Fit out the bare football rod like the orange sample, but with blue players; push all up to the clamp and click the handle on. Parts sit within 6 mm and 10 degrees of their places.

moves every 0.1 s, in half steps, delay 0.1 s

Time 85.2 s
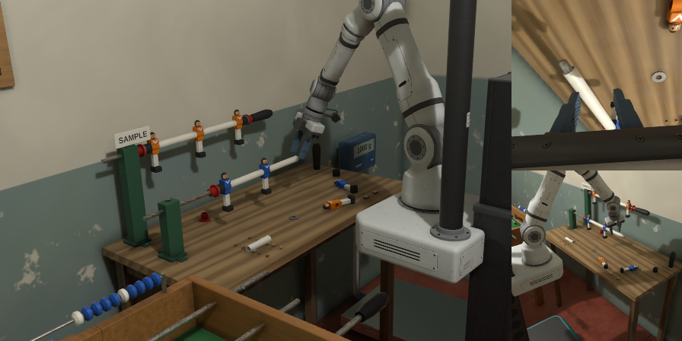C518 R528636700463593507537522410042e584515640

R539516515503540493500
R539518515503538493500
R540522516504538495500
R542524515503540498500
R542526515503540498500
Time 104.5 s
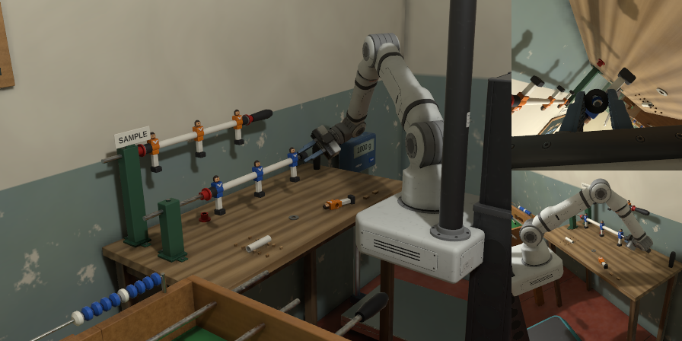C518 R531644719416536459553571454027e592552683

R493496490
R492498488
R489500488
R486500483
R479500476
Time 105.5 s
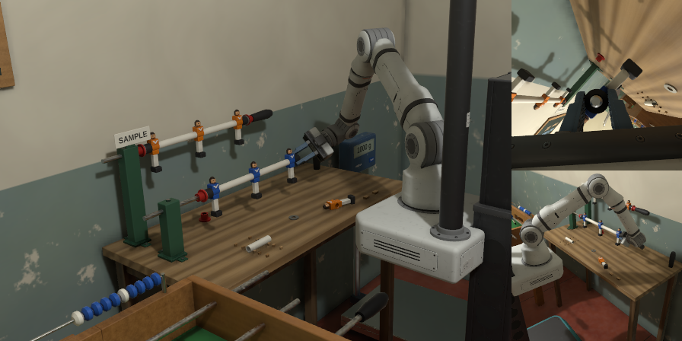C518 R523644709416536459553571454027e587548679

hold
R500500500
hold
hold
R500500500500500500516
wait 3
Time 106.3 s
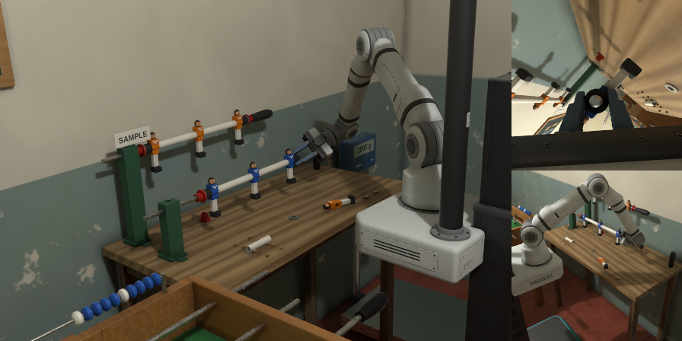C518 R523644709416536459553571454037e587548679

hold
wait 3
R519488507502502499500
R537478511502502496500
R544470501509506489500
R538470481515508480505
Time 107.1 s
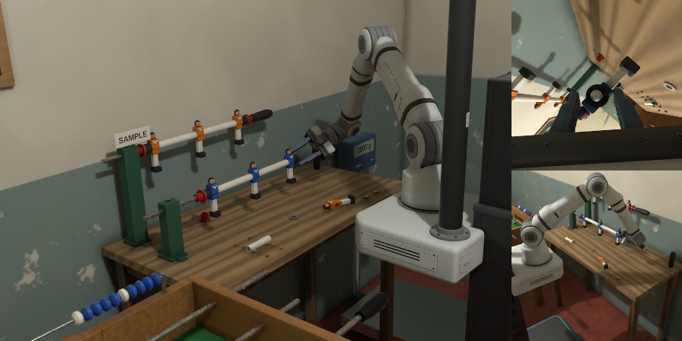C518 R528641710417538460554571454043e590543677

R528474462522512475500
R519482453523516473500
R510492450524516472500
R504496449526514470500
R495502450526510470500
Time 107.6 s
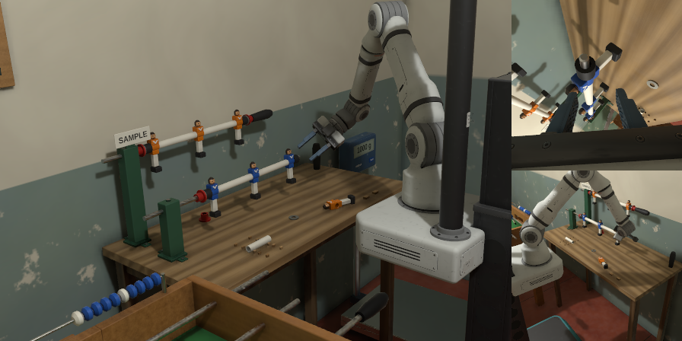C518 R533636701424562480564566460048e592524657

R490510453526508470500
R483522456525504469500
R481530457526500468500
R479538459526498468500
R482542459526496468500
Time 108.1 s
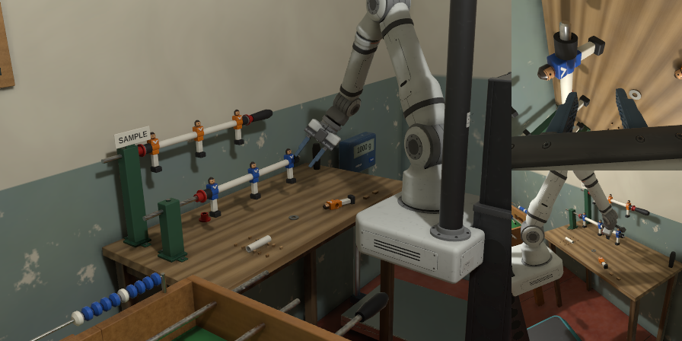C518 R529641690442582500578556471048e586516641

R483544456525494469500
R484542455525492469500
R486542454525490469500
R489542455525488469500
R489542455523486470500
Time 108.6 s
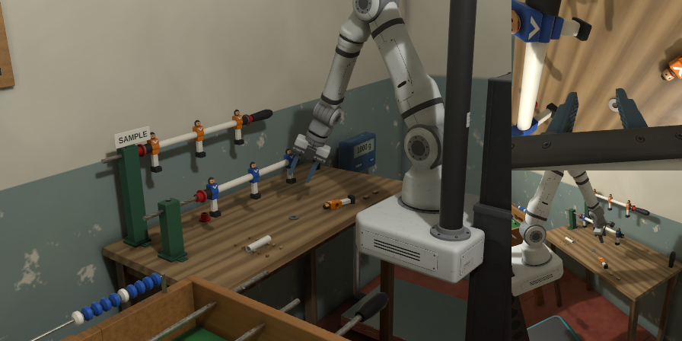C518 R525651678465592517592537487048e574516634

R490542453524486472500
R491538455524484472500
R491536455525484473500
R491536455525484473500
R491534458525484476500
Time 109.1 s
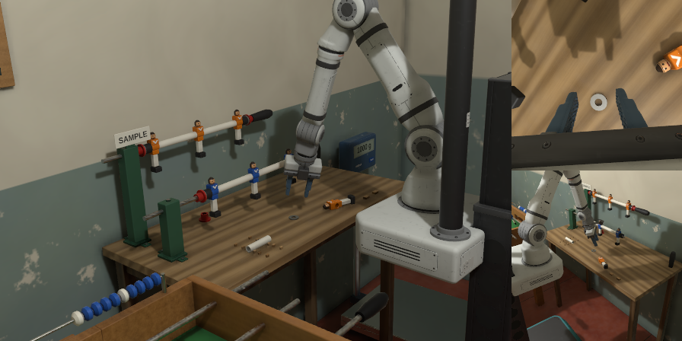C518 R522661667485593534599514505048e559521628

R492526467521486481500
R496518476515490487500
R498510487507496493500
hold
R500500500500500500500
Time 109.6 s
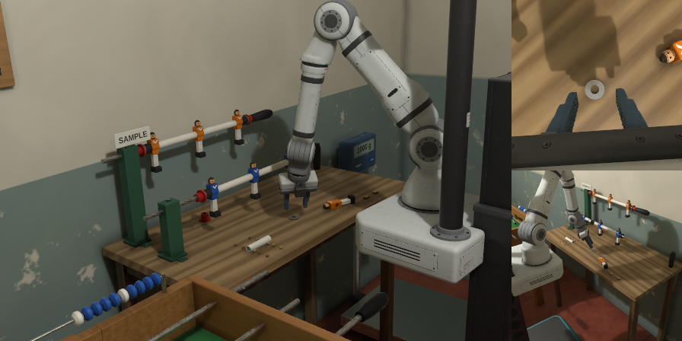C518 R521667660493589545599500515048e550525623

hold
hold
hold
R496514508
R491528516
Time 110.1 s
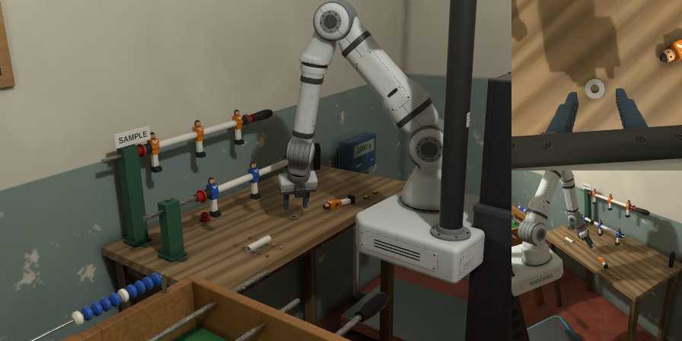C518 R520667660493589546599500515048e549526624

R492538520
R495536521
R498530516
R498522511
R499512506
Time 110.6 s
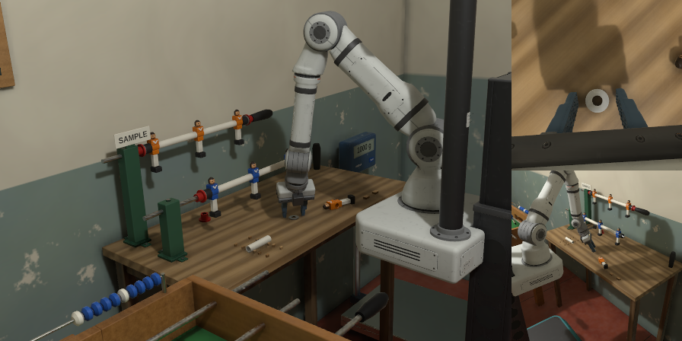C518 R519676665493589545599500515048e543533629

hold
hold
R500500500499500498477
hold
hold
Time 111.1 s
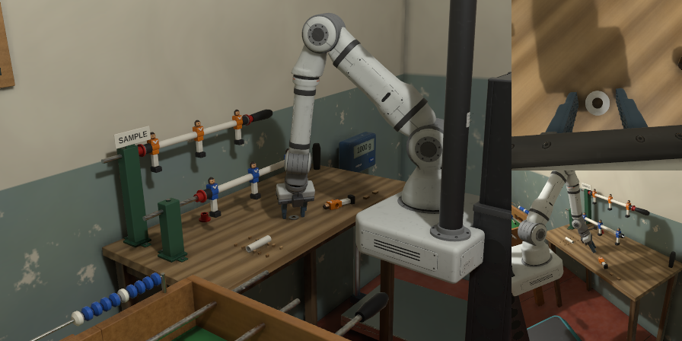C518 R519676665493589545599500515040e543533629

hold
hold
hold
R501496502500500500494
R502476503498500501500
R504452507495502503500
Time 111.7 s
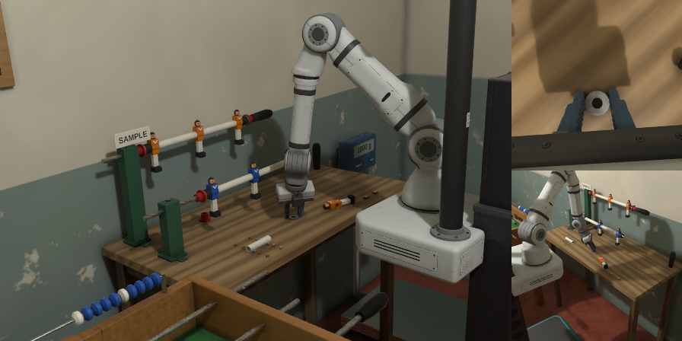C518 R519675665493589545599500515031e545532629

R510442518486504512500
R514448532476506518500
R519462543470506523500
R519472543468508524500
R520480540468508524500
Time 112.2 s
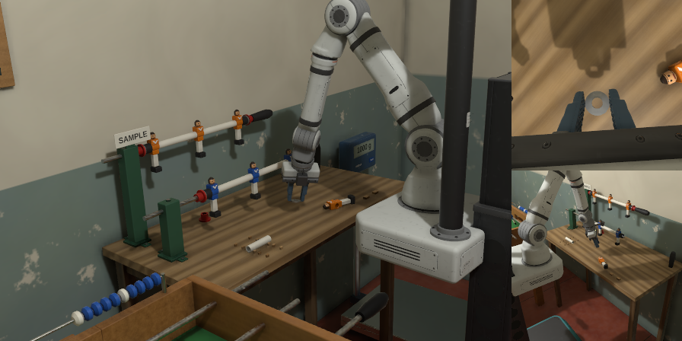C518 R523663673481594527598517508031e562522635

R519482543470508523500
R520482544470508523500
R521480541467508522500
R521478541467508522500
R522480543467506522500
